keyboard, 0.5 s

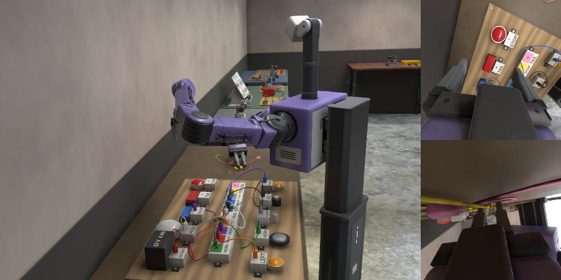R 127 727 1925, 12 54 -83, 99 0 15, 23. L -117 466 1598, 0 98 21, 100 0 2, 94. Base. Camera 749, -1 29 96, 100 4 0

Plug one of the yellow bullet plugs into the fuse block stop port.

R> f2 x23
